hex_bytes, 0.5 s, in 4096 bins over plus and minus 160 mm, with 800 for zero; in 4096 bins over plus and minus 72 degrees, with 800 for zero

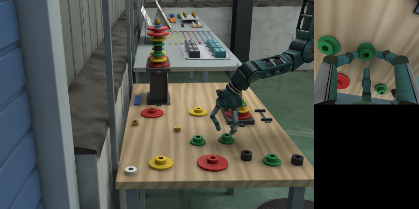R 272 592 1331, 1 100 -1, 97 -1 -23, 51, tips 0 -34 152, 29 17 152, -29 17 152. Base. Camera 650, 0 35 94, 100 1 0

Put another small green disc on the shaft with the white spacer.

801800948800800800B8080084B7FE7B77DC7FF83F7E27FF800800800
